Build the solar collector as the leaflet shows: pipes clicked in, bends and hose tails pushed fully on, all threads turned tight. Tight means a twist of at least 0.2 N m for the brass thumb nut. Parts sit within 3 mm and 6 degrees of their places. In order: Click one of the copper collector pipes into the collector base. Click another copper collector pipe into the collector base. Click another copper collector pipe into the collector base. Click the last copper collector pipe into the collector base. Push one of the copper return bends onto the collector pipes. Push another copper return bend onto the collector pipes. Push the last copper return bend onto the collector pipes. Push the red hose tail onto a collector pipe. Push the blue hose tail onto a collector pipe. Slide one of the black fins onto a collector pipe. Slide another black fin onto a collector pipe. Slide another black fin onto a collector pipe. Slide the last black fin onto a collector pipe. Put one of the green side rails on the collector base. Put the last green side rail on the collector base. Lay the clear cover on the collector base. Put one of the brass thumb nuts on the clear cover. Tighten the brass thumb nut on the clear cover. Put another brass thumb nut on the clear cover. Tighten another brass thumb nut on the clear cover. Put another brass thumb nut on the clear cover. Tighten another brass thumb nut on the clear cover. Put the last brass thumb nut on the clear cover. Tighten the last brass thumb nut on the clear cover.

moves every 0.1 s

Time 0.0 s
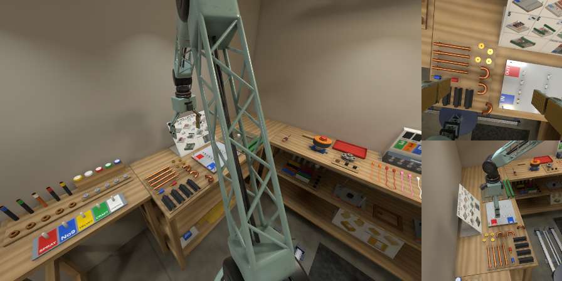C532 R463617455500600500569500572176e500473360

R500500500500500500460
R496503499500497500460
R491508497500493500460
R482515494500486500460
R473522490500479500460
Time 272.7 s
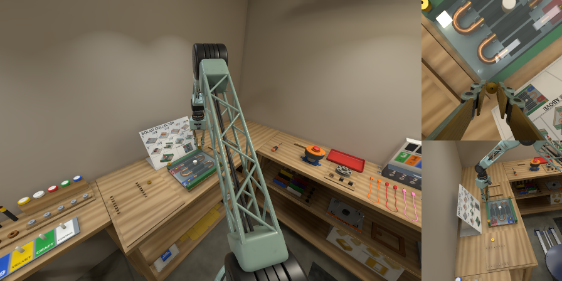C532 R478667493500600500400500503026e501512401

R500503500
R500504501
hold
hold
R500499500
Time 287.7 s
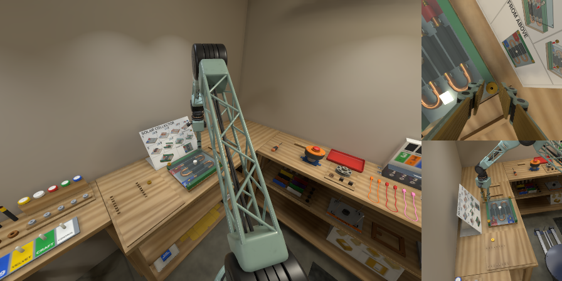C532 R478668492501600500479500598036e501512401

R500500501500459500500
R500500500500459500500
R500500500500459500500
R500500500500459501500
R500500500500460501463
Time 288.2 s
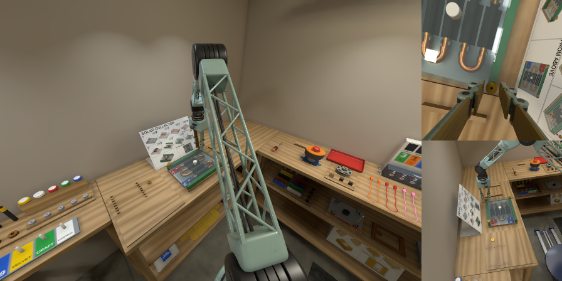C532 R478668493500600500417500555036e501512401

R500500500500471500500
R499500500500483500500
R499500500500493500500
R500500500500498500500
hold
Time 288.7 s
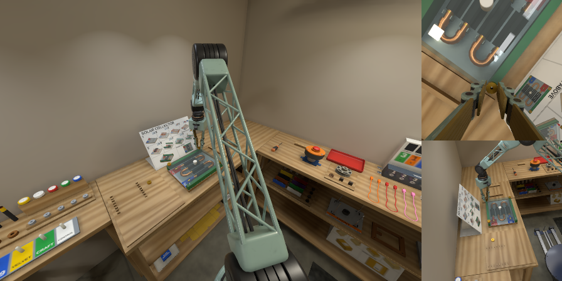C532 R478668493500600500404500527026e501512401

hold
hold
hold
R500500500500517500500
R500500500500534500500
R500500500500540500500
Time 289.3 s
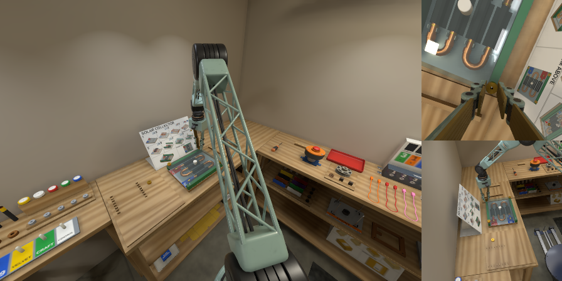C532 R478668493500600500417500556026e501512401

R500500500500540500500
R500500500500541500500
R499500500500541500500
R499500500500540500500
R500500500500540500500
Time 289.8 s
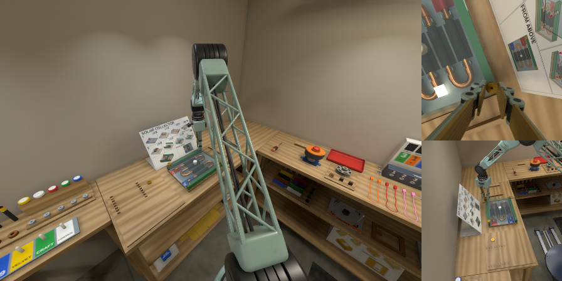C532 R478668492500600500478500598026e501512401

R500500501500540500500
R500500501500541500500
R499500501500541500500
R499500501501540500500
R499500501501540500500
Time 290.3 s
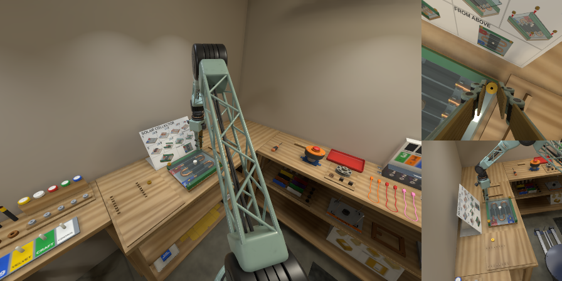C532 R478668492500600500551500586026e501512401

R500500501500541500500
R500500501500541500500
R500500501501540500500
R499500501501540500500
R500500501500541500500
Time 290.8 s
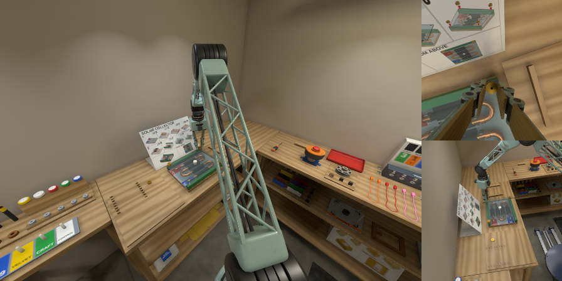C532 R478668492500600500596500527026e501512401

R500500501500541500500
R500500501501540500500
R500500501501540500500
R500500501500540500500
R500500501500540500500
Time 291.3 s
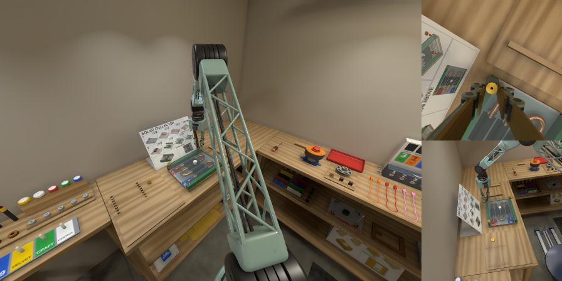C532 R478668492500600499589500454026e501512401

R500500501500541500500
R500500501500541500500
R500500501500540500500
R500500501500540500500
R500500501500541500500
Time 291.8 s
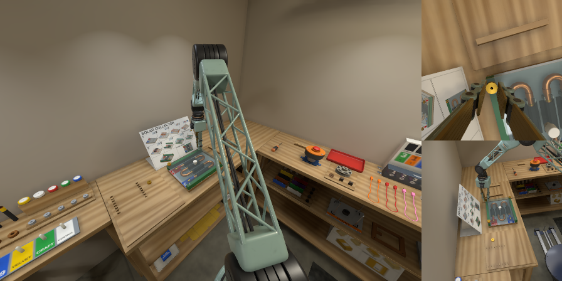C532 R478668492500600499532500405026e501512402

R500500501500541500500
R500499501500540500500
R500499501500540500500
R500499500500540500500
R500499500500541500500
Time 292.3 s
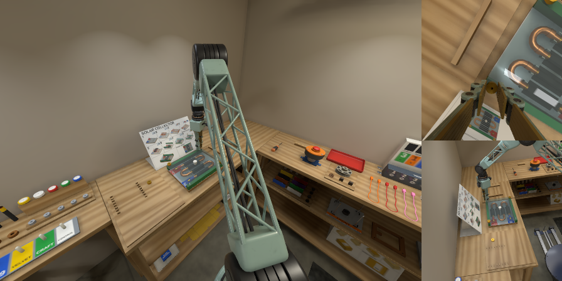C532 R478668492500600500459500409026e501512401

R500499500500541500500
R500499500500540500500
R500499500500540500500
R500499500500530500500
R500499500500514500500
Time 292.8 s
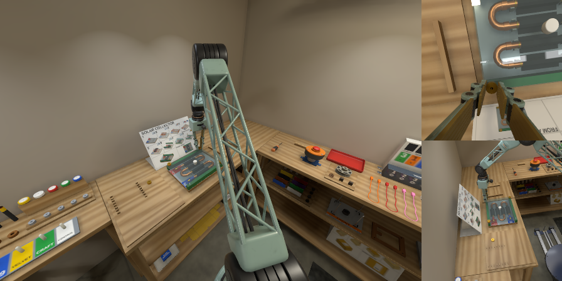C532 R478668492500600500412500452026e501512401

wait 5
R500498500
hold
hold
R500498500500483500510
R500498500500466500500
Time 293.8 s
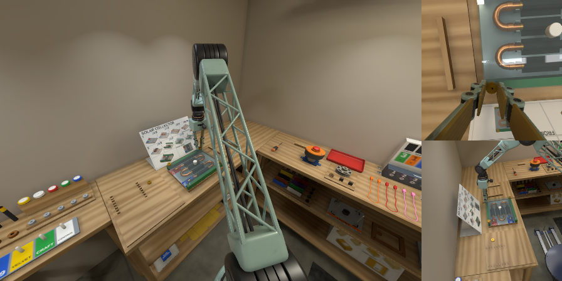C532 R478668492499600500421500439027e501512401

R500499500500459500500
R500500500500458500500
R500501500500458500500
R500500500500458500500
R500500500500459500500
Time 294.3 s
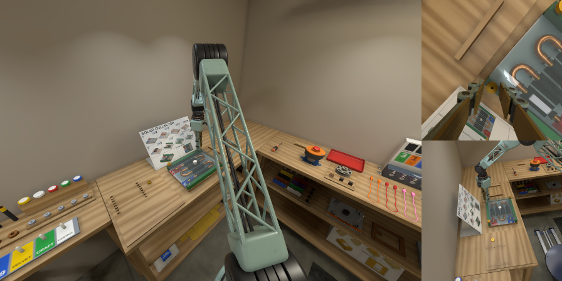C532 R478668493500600500487500401036e501512401

R500501500500459500500
R500501500500459500500
R500500500500459500500
R500500500500459500500
R500500500500459500500
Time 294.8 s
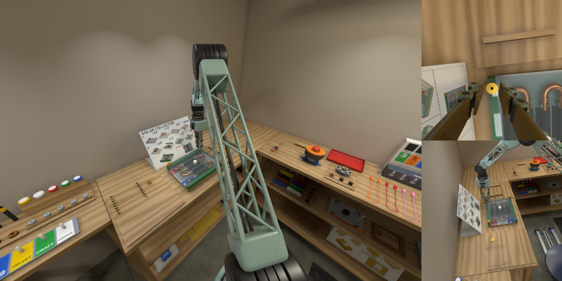C532 R478668493500600500559500420036e501512401

R500500500500459500500
R500500500500459500500
R500500500500459500500
R500500500500459500500
R500500500500459500500
